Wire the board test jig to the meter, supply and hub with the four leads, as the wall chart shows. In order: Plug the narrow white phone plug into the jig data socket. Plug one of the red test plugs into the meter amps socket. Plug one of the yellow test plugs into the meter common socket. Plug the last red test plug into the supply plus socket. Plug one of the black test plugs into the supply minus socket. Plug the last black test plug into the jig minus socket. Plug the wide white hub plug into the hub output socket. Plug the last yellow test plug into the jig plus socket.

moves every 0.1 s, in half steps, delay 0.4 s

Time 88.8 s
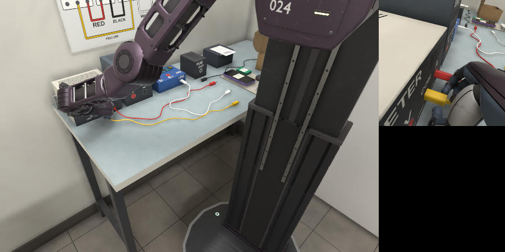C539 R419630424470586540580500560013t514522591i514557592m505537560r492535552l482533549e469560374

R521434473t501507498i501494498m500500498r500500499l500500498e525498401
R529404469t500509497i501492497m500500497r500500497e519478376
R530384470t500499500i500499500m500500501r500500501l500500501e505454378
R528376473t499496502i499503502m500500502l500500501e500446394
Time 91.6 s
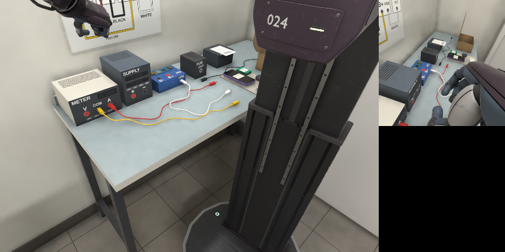C539 R435554405470586540580500560010t515523590i514556591m505536562r492534555l482533550e468497320

R503548500e499550502
R503550500e499552502
R503550500e499552502
R502550501e499552502
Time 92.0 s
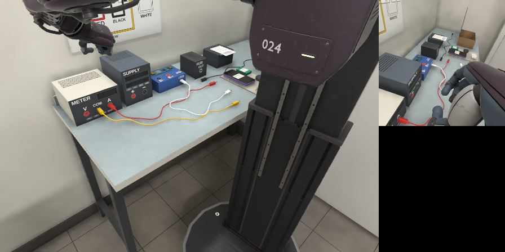C539 R435566405470586540580500560010t515523590i514556591m505536562r492534555l482533550e468507320

R502548501e499550502
R503546500e500548500
R503546500e500548500
R503548500e500550500
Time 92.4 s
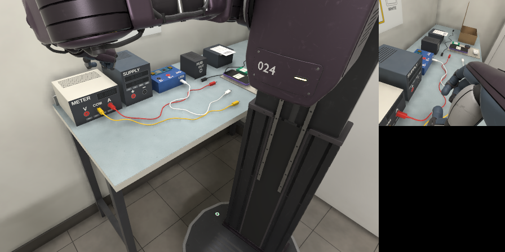C539 R435576405470586540580500560010t515523590i514556591m505536562r492534555l482533550e468518320

R503550500e499552502
R503550500e500552500
R503550500e500550500
R503546500e500548500
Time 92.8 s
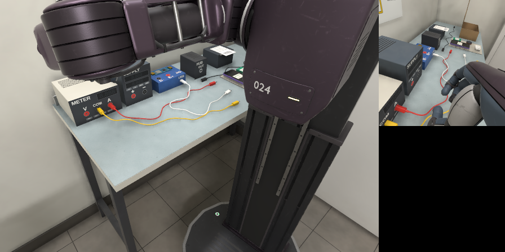C539 R435586405470586540580500560010t515523590i514556591m505536562r492534555l482533550e468527320

R503548500e499550502
R503544500e500548500
R503538500e500542500
R503526500e503532500
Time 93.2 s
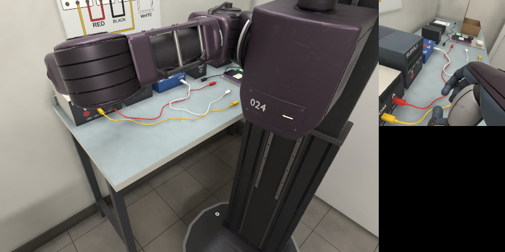C539 R435596405470586540580500560010t515523590i514556591m505536562r492534555l482533550e468537320

R502516501
hold
hold
R503500500
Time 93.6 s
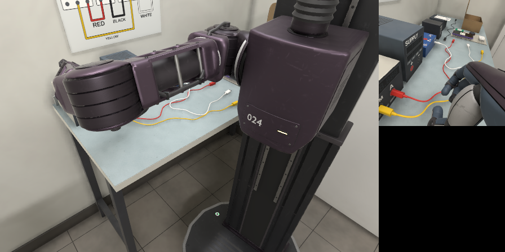C539 R435605405470586540580500560010t515523590i514556591m505536562r492534555l482533550e468547320

hold
hold
R538486536500520500500e475462526
R574472574500538500500e452434557
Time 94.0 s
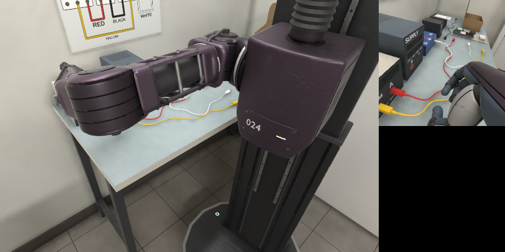C539 R435606405470586540580500560010t515523590i514556591m505536562r492534555l482533550e468549320

R596468595499548502500
R599472598499550502500
R599476598500552500500
R601482599500552500500
R598492599500552500500
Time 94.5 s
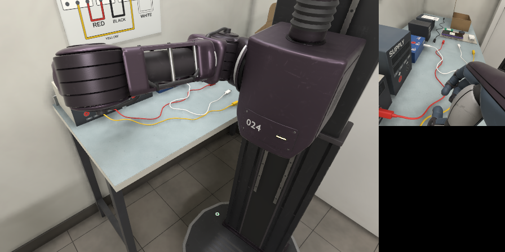C539 R442603412475586544586500550010t515523590i514556591m505536562r492534555l482533550e463542325

R598502599500552500500
R598516599500550500500
R596526598500550500500
R596536595500548500500
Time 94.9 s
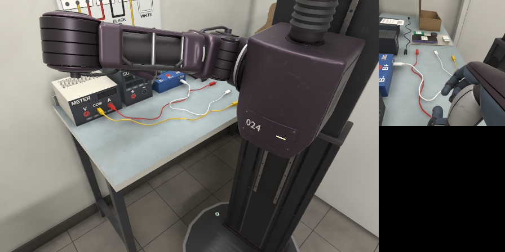C539 R461599431490587549598501518010t515523590i514556591m505536562r492534555l482533550e451537343

R594544594501548498500
R593554593500548500500
R591560592500546500500
R588566589500544500500
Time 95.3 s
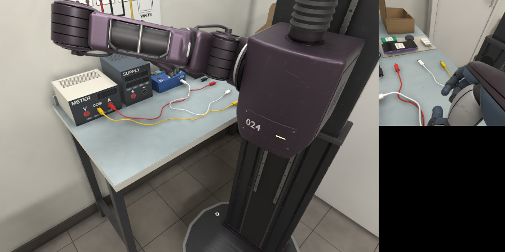C539 R483602454509587548598501479010t515523590i514556591m505536562r492534555l482533550e441539371

R588570589500544500500
R586572585500544500500
R581568579502540501500
R553544550502526501500
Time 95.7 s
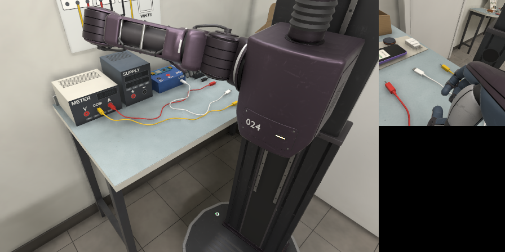C539 R498611470523587543588500453010t515523590i514556591m505536562r492534555l482533550e442549404

R523518520
hold
hold
hold
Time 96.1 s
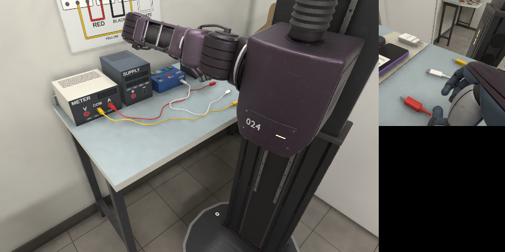C539 R517627489536588533568500427010t515523590i514556591m505536562r492534555l482533550e459559433

hold
hold
R498500496
hold
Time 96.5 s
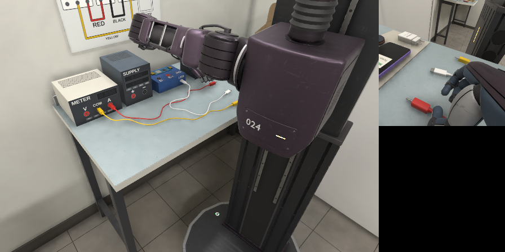C539 R518628490536587532567500425010t515523590i514556591m505536562r492534555l482533550e463561437

hold
hold
R514522505500506500500
R526544512500512500500
R528552513500512500500
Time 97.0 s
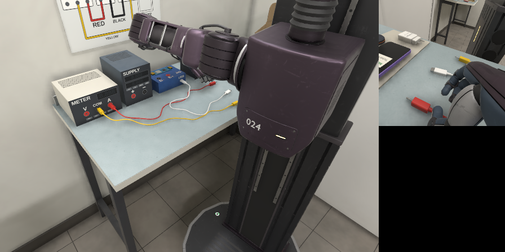C539 R518628490536588532567500426010t515523590i514556591m505536562r492534555l482533550e463561437

R516542509t500505500i501495500
R506524502
Ri501495500
Ri500495500
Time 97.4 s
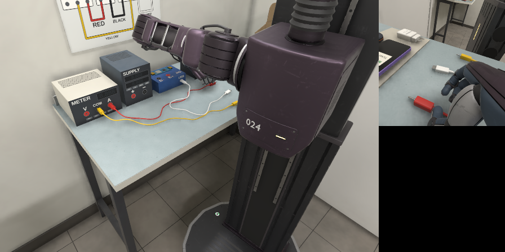C539 R520632491537588531564500423010t515523590i514556591m505536562r492534555l482533550e467563440

Ri500495500
Rt499499499i500498499
Rt500505497i501494496m500500498r500500498l501500498
Rt501510495i502490494m500500497
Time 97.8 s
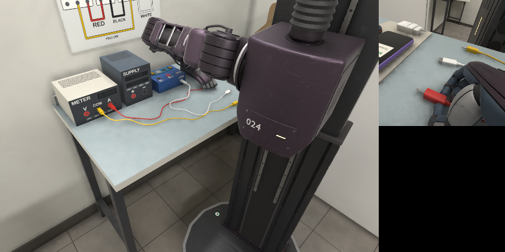C539 R522638493538587530562500421005t515527590i515552592m505536562r492534555l482533550e471565444

R500498497t501511496i502489495r500500497
R501482496t501509497i502491496m500500497l500500498
R500466497t501508497i502492496r500500498
R500454497t500504498i501495497m500500497r500500498l500500498
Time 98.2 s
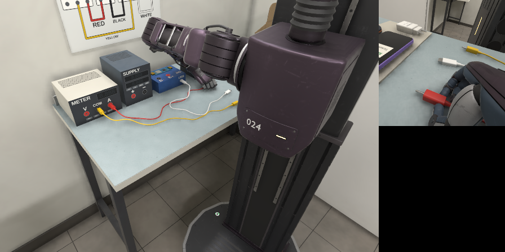C539 R523638493538587530562500421004t515526590i515549592m505536562r492534555l482533550e472565444

R501456496i499496498r500500498l501500498
R501470498m500500497r500500498
Rr500500498l500501498
hold
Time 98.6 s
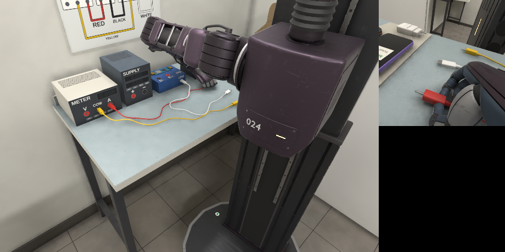C539 R522635493538588530562500422002t515527590i517548591m505537558r492534552l482533547e470564443

Rm500501498r500501498l500500498
hold
R487484488500494500500i501495498l500501499
R465456473497482500500
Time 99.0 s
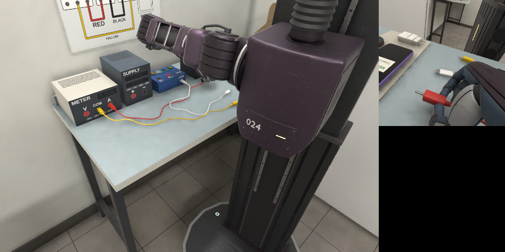C539 R522629493538588530562500421003t514527590i515548591m505537556r492533550l483533545e468562441

R438436456494466501500
R419430441494452501500t500504499r499501499
R409438431498444503500
R410446424501440506500t500506498i501494497
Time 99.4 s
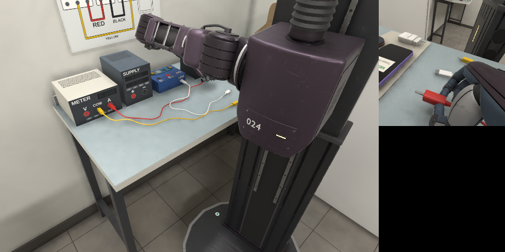C539 R522629492538588530563500422003t514527590i515548592m505538553r492534548l482534543e467562441

R415460423501438508500t501507497i501493496r500501500e438460357
R419474421504438508500t501508496e457454365
R424490422505438506500t501509496i502492495e474446372
R425504420508438506500t501510495i502491494e490438384
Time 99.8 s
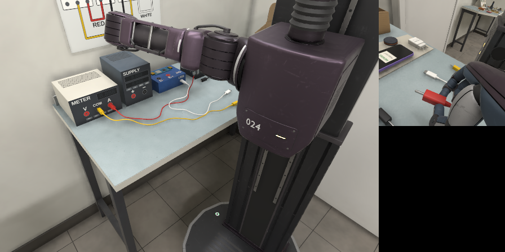C539 R507617482526589537583499444003t514527590i515548592m505538553r491535547l482535543e449555421

R424516422508438503500i502490494e500444397
R420526424509436502500e508454413
R416538426506436499500
R413550429504440495500
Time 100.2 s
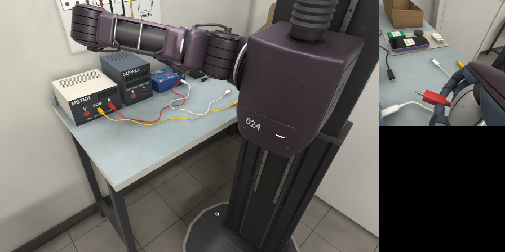C539 R488611466501588547599505488003t514527590i516548591m505538553r491536547l482535543e440546394

R410558434503442492500
R409562438500446490500
R423556459499458492500
R443544492498476496500
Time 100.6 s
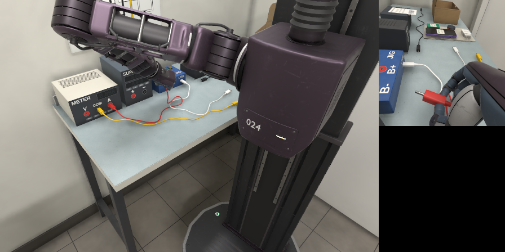C539 R471617451480586547595505531003t514527590i515548591m505538553r491536547l482535543e441536376

R468526513
R488510513t501509496i502492495m500500499
Rt500505498i501495497
R501498498500500500500t500504499i500496498
